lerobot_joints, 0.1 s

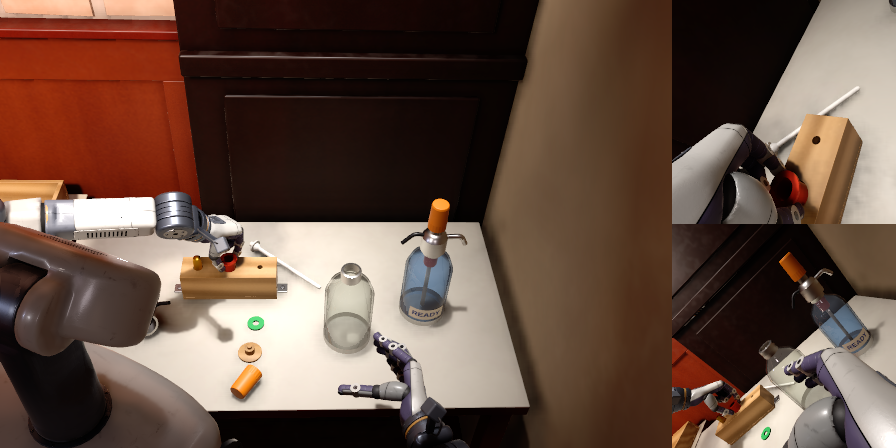R joints 46 79 -84 122 -113 -19 -101, 450 -168 950, 9 98 -17, 100 -9 0, 96, tips 15 -12 123, 21 106 124, 4 106 125, -13 107 122, -28 104 102. L joints 71 49 -87 95 50 -52 46, 623 215 847, 0 0 -100, -98 21 0, 11, tips 15 -28 124, 15 -64 126, 6 -44 70, -10 -40 63, -21 -39 57. Torso joints 676. Base. Camera -170 -382 1884, 66 30 -69, 44 -90 4
{"right_j1.pos": 45.7, "right_j2.pos": 79.1, "right_j3.pos": -83.9, "right_j4.pos": 122.1, "right_j5.pos": -112.8, "right_j6.pos": -18.6, "right_j7.pos": -101.5, "right_grip.pos": 100, "right_thumb_x.pos": 15.0, "right_thumb_y.pos": -12.0, "right_thumb_z.pos": 123.1, "right_index_x.pos": 21.1, "right_index_y.pos": 105.7, "right_index_z.pos": 124.2, "right_middle_x.pos": 4.0, "right_middle_y.pos": 106.3, "right_middle_z.pos": 125.3, "right_ring_x.pos": -12.5, "right_ring_y.pos": 106.7, "right_ring_z.pos": 121.6, "right_little_x.pos": -28.1, "right_little_y.pos": 104.4, "right_little_z.pos": 102.2, "left_j1.pos": 71.4, "left_j2.pos": 49.1, "left_j3.pos": -87.1, "left_j4.pos": 95.5, "left_j5.pos": 50.3, "left_j6.pos": -51.6, "left_j7.pos": 46.4, "left_grip.pos": 12, "left_thumb_x.pos": 15.1, "left_thumb_y.pos": -27.9, "left_thumb_z.pos": 124.2, "left_index_x.pos": 15.1, "left_index_y.pos": -64.3, "left_index_z.pos": 125.5, "left_middle_x.pos": 6.2, "left_middle_y.pos": -43.9, "left_middle_z.pos": 70.2, "left_ring_x.pos": -9.6, "left_ring_y.pos": -40.1, "left_ring_z.pos": 62.6, "left_little_x.pos": -20.5, "left_little_y.pos": -39.4, "left_little_z.pos": 56.7, "t1.pos": 676.4, "forward.pos": 0.0, "left.pos": 0.0, "turn_left.pos": 0.0}

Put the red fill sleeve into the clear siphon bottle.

{"right_j1.pos": 45.7, "right_j2.pos": 79.1, "right_j3.pos": -83.9, "right_j4.pos": 122.1, "right_j5.pos": -112.8, "right_j6.pos": -18.6, "right_j7.pos": -101.5, "right_grip.pos": 100, "right_thumb_x.pos": 14.9, "right_thumb_y.pos": -12.0, "right_thumb_z.pos": 123.1, "right_index_x.pos": 21.1, "right_index_y.pos": 105.6, "right_index_z.pos": 124.2, "right_middle_x.pos": 3.9, "right_middle_y.pos": 106.3, "right_middle_z.pos": 125.3, "right_ring_x.pos": -12.6, "right_ring_y.pos": 106.7, "right_ring_z.pos": 121.6, "right_little_x.pos": -28.1, "right_little_y.pos": 104.3, "right_little_z.pos": 102.2, "left_j1.pos": 71.4, "left_j2.pos": 49.1, "left_j3.pos": -87.1, "left_j4.pos": 95.5, "left_j5.pos": 50.3, "left_j6.pos": -51.6, "left_j7.pos": 46.4, "left_grip.pos": 0, "left_thumb_x.pos": 16.1, "left_thumb_y.pos": -43.0, "left_thumb_z.pos": 119.6, "left_index_x.pos": 18.0, "left_index_y.pos": -48.3, "left_index_z.pos": 120.6, "left_middle_x.pos": 6.2, "left_middle_y.pos": -43.8, "left_middle_z.pos": 67.8, "left_ring_x.pos": -9.6, "left_ring_y.pos": -40.1, "left_ring_z.pos": 60.1, "left_little_x.pos": -20.0, "left_little_y.pos": -39.4, "left_little_z.pos": 54.7, "t1.pos": 676.5, "forward.pos": 0.0, "left.pos": 0.0, "turn_left.pos": 0.0}
